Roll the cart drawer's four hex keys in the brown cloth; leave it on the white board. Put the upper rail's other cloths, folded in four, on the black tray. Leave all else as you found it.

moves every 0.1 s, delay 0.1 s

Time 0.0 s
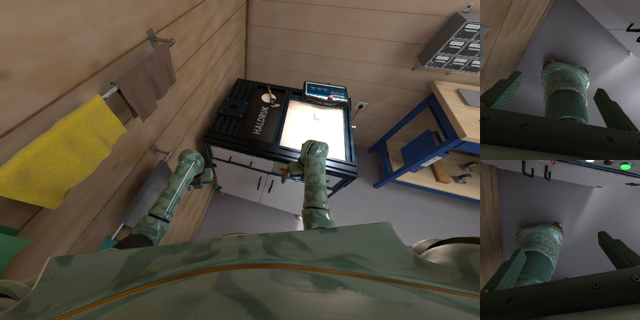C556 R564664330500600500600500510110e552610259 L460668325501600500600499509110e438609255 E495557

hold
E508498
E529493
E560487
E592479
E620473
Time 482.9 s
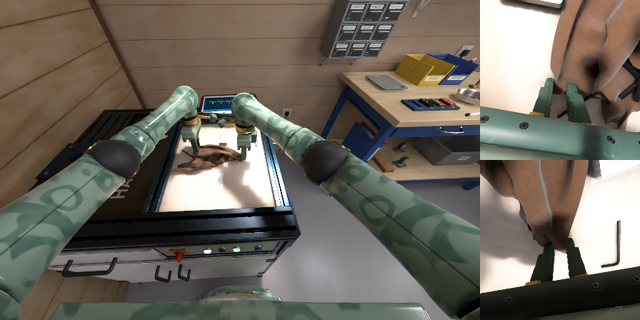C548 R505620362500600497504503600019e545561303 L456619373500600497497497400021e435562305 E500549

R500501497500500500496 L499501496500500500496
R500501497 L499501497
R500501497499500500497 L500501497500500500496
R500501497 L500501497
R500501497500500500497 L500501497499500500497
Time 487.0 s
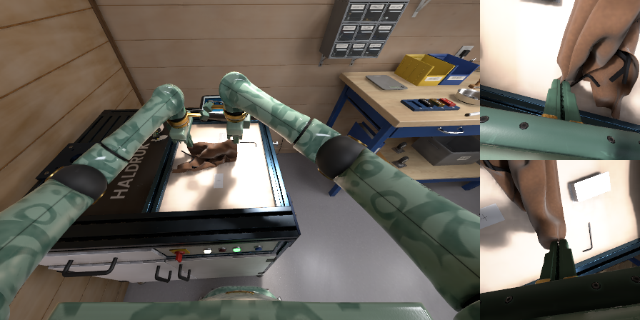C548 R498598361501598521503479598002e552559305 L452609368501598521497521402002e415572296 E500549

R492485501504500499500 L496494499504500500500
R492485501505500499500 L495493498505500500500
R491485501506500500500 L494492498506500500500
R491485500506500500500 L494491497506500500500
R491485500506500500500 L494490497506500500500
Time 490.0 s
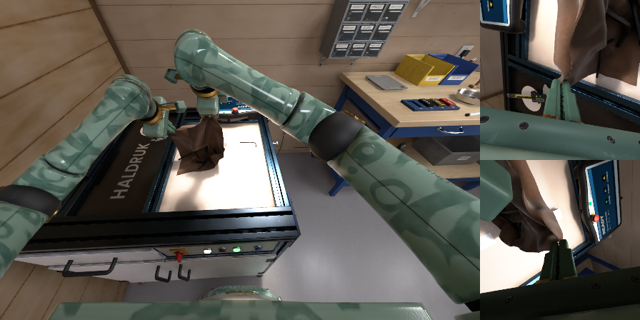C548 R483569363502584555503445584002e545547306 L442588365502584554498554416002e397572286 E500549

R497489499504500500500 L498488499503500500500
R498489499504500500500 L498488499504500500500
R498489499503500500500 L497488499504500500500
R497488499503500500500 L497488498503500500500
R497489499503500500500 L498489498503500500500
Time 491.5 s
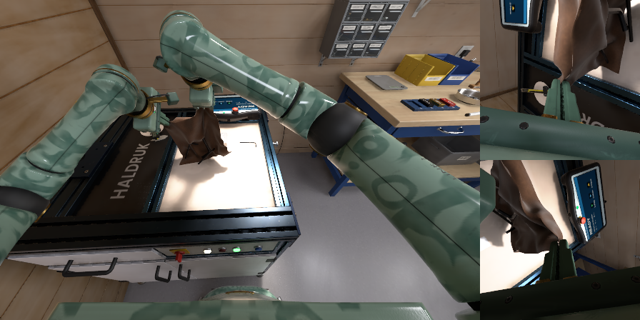C548 R480561363502579561503439579002e543543306 L440579364502579561498561421002e393569284 E500549

hold
hold
hold
hold
hold
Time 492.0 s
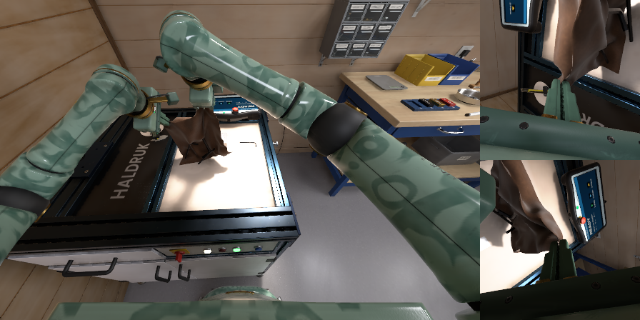C548 R480561363502579561503439579002e543543306 L440579364502579561498561421002e393569284 E500549

R502499499 L501498499
R509498500501500500500 L505493500
R516497501 L510487501501500500500e509497508
R520497501501500500500 L512483502e510496510
R521497501501500500500 L512483502501500500500
R520497501501500500500 L512484501501500500500
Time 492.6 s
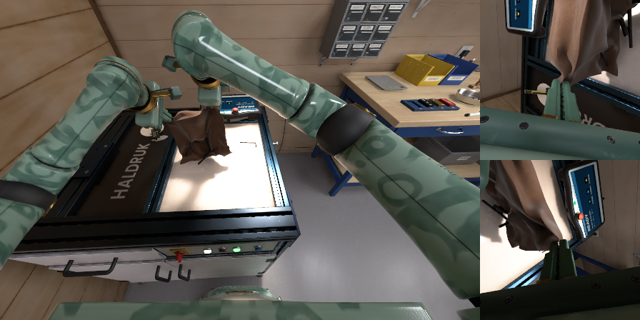C548 R486560363502578562503438578002e549544307 L443575365502578562498562422002e396568287 E500549

R519497501 L512484501501500500500
R520497501501500500500 L511483502501500500500
R520496501 L511483502501500500500
R520496501 L511484501501500500500
R520496501501500500500 L512484501501500500500
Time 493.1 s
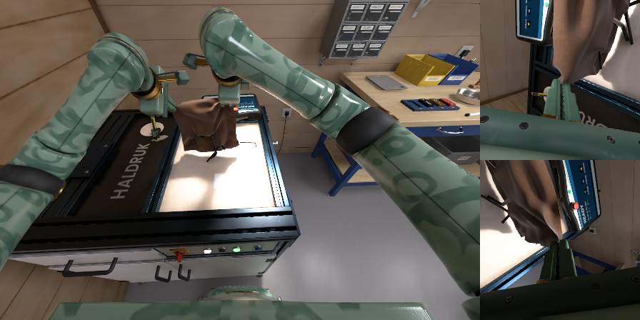C548 R497559364502577564502436577002e559546308 L449566366502577563498563423002e401563293 E500549

R520498501 L514488501501500500500
R520499501 L516493501
R519499501 L517494501
R519499501 L517494501
R520500501 L516494501
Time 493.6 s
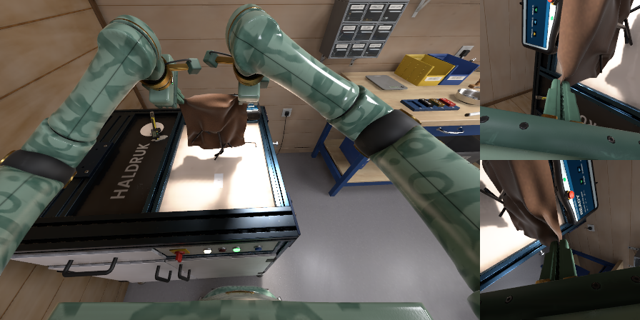C548 R508558365502576565502435576002e569547308 L458560367502577564498564423002e407559298 E500549

R520500501 L516494501
R520499501 L517494501
R519499501 L515496501
R511503500499501499500 L509500500499500500500
R504507499498501499500 L502505499498500500500
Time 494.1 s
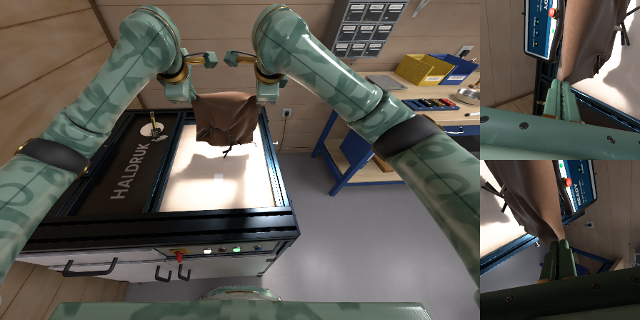C548 R519558366502576564502436576002e578548306 L467558368502577564497564423002e413556302 E500549

R500508499497500500500 L498508499497500500500
R500508499497500500500 L498509499497500500500
R501508499497500500500 L500509499498500500500
R501509499497500500500 L499509498498500500500
R500509499497501500500 L498508498497500501500e502505499
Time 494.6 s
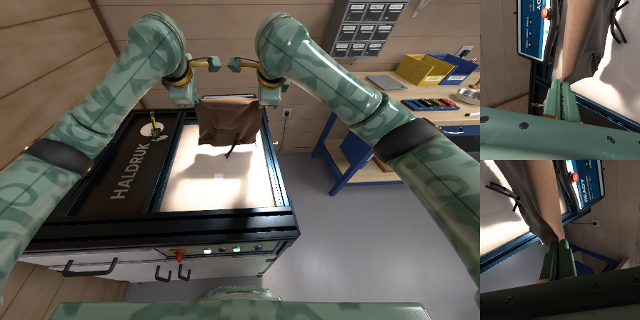C548 R519562366502580560502440580002e578550306 L468562367502580560498560420002e414557302 E500549

R500508499498501500500 L498508499497500501500
R501504499499500500500
R501501499 L500501499
hold
hold
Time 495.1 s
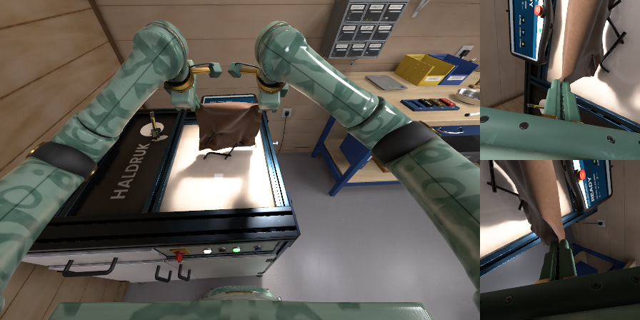C548 R519566365502582558502442582002e578551305 L467565367502582557497557418002e415559302 E500549

hold
hold
hold
hold
hold
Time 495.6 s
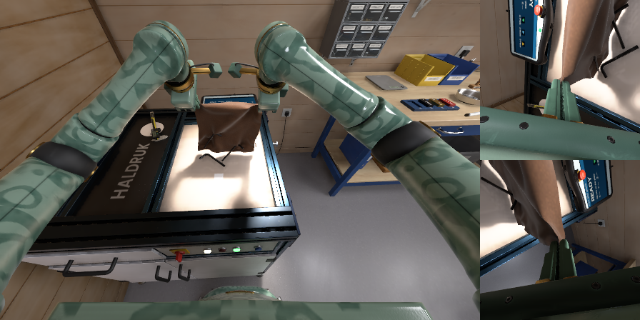C548 R519566365502582558502442582002e578551306 L468565367502582557497557418002e415559302 E500549

hold
hold
hold
hold
hold
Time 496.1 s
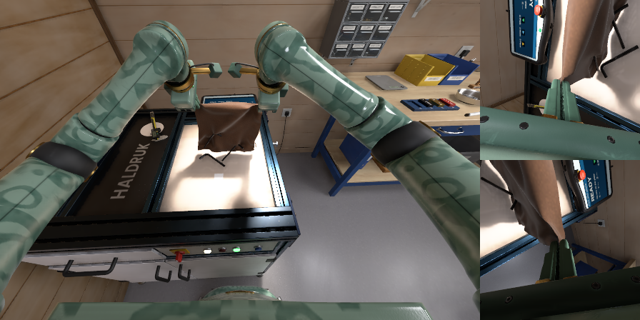C548 R519566365502582558502442582002e578551306 L468565367502582557497558418002e415559302 E500549

hold
hold
R500492498502500500500 L499492498502500500500
R500484497505500500500 L499484497505500500500
R501481496506501499500 L499480496506500500500
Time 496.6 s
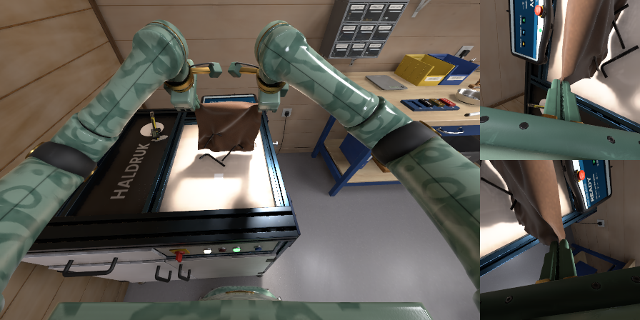C548 R519565365502581559502441581002e578551305 L467564367502581558497558419002e415558301 E500549

R501482494505501499500 L499482494505500500500
R500489488502500500500 L499490488
R500497482499500500500 L499497482499499500500
R500500479497500500500 L499499479497499500500
R500500478497501500500 L499500479497500500500
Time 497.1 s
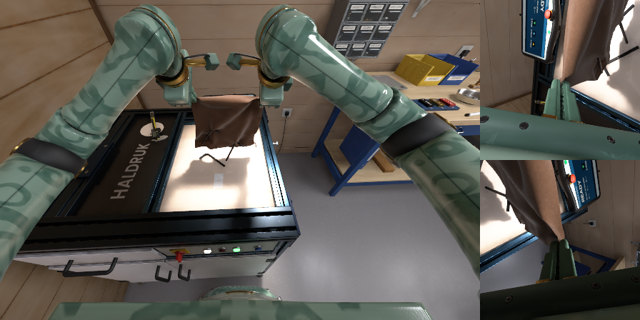C548 R519558360502577563502437577002e581547306 L467558362502577563498563423002e411555301 E500549

R500501478497501500500e504493500 L499500479497500500500
R500501478496500500500 L499500478496500501500
R500501478496500500500 L499501478496500501500
R500501479496500500500 L499501480497500500500
R500505486496500499500 L499505486496500500500
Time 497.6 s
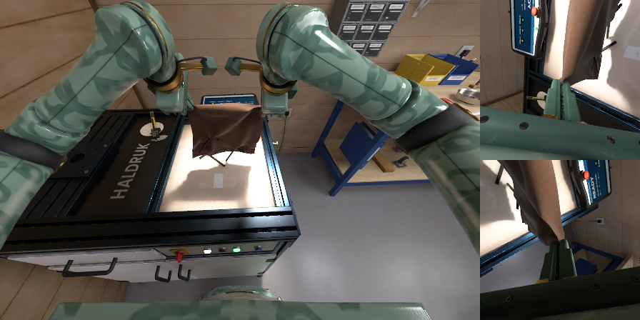C548 R519558348502581559503441581002e584542305 L467558350502581559497559419002e406550300 E500549

R500509494496501500500 L499509493495500500500e499502499
R500512497495501500500 L500512497495500500500e501506499
R500513497495500500500 L500512498496500500500e501505499
R500512497496500500500 L499512497496500501500e500504499
R500512497496500500500 L499512496496500501500e500505499
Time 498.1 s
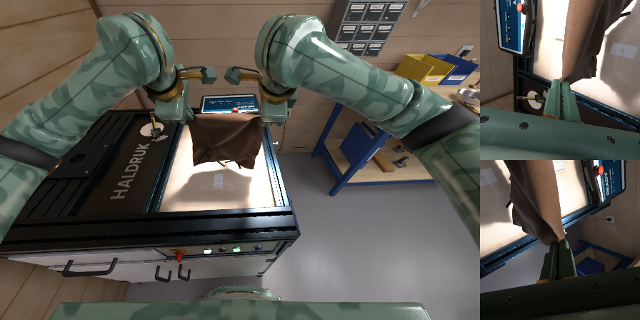C548 R519563344502585553503447585002e585542305 L467562346502585553497553415002e405551299 E500549

R500512497496500500500 L500511497496500500500
R501511496496500500500 L500511497495500500500
R501511494495500500500 L499512494495500500500
R500512492495500500500 L499512491496499500500
R500512491496500500500 L499511490496500500500
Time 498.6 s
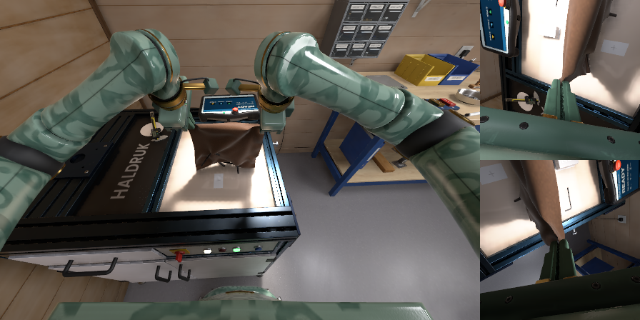C548 R519569343502588547503453588002e585545304 L467569345501589546497546411002e404553298 E500549

R500511490496501500500 L499511490495500500500
R500511490495501500500e501507499 L500511490495500501500
R501512490495500500500 L499511491496500501500
R501512490495500500500 L499511491496500500500
R500511490495500500500 L499511490495500500500
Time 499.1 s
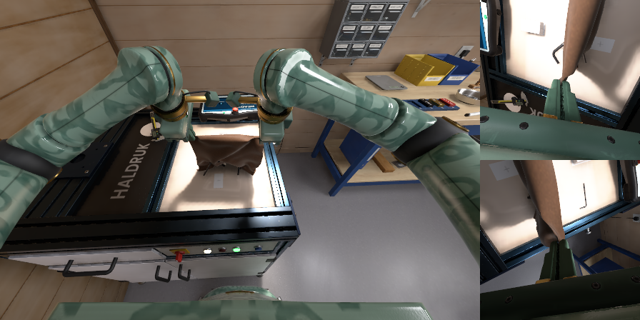C548 R519575338501592539503461592002e586548304 L467575340501592539497539408002e403554297 E500549

R500511491495500500500 L499512490495500500500
R500511491496500500500 L500511491496500500500
R500507494 L500506494497500500500
R500502498499500499500
hold
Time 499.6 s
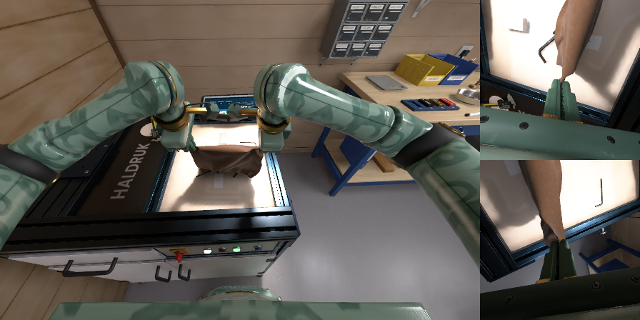C548 R518582333501595532503468595002e586551303 L466582335501595531497531405002e402556296 E500549

R500499499
hold
hold
hold
hold
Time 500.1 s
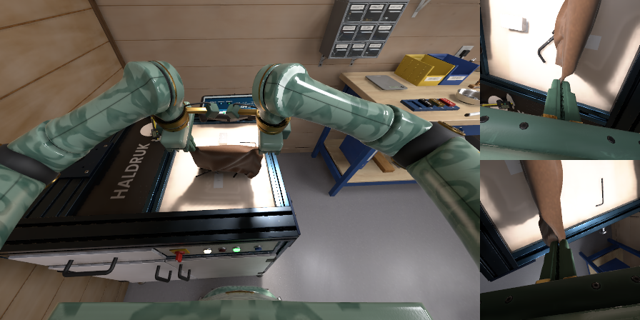C548 R518582333501595531503469595002e586550304 L466581335501595531497531405002e402556296 E500549

hold
R501501498 L500501498
R501507492497500500500 L499507492497500501500e500504499
R500513486494500500500 L499513486494500501500
R500515484493501500500 L500515483493500500500
R500515483492501500500 L499515482493499500500
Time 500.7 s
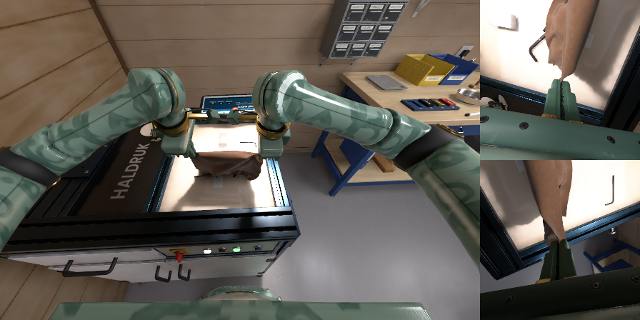C548 R518585330501596527503473596002e586551303 L466584332501596527496527404002e401557296 E500549

R500515482492500500500 L499515482492499500500
R500515482493500500500 L499515483492500500500
R500516483493500500500e501512497 L499515483493500500500
R500516483492500500500 L499516482493500501500
R500515483492500500500 L499515482492500501500
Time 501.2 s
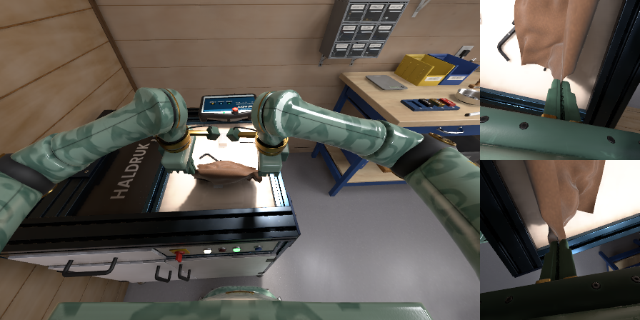C548 R518594321501599514503486599002e587556302 L466593323501599513497513401002e399560294 E500549

R501514483493500500500 L499514483493500500500
R500512484494500500500 L499513484494500500500e499509495
R500511485495501500500 L499510485495500500500e499509495
R500510486496501500500 L500509486496500500500
R500509486497500500500 L500509486497500500500
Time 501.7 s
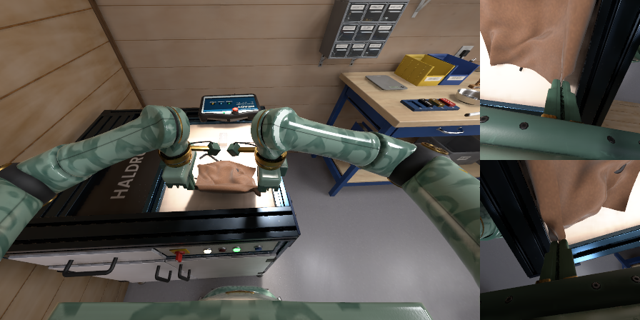C548 R518602312500600500504500600002e588560300 L466601313500600500497500400002e399564291 E500549

R500509486497500500500 L499509486496500500500
R500509486496500500500 L499509486496500501500
R500509486496500500500 L500509487497500501500
R500509486496500500500e500510496 L500509486496500500500
R500509486496500500500 L499509486496500500500
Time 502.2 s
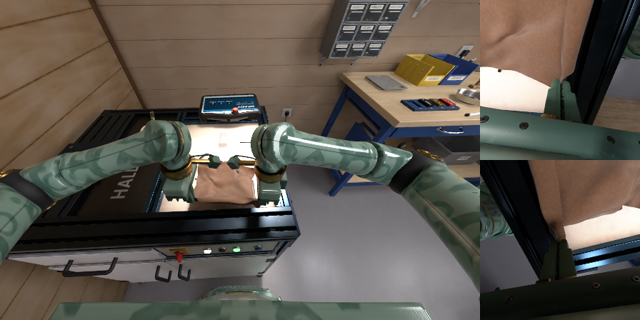C548 R518607304500600494504506600002e589564299 L466607306500600494497494400002e398566289 E500549

R500509487496500500500 L499509487496500500500
R500507488497500500500 L499507488497500500500
R500506490497500500500 L499506490497500500500
R500505491497500500500 L499505491497500500500
R500505491497500500500 L500505491497500500500
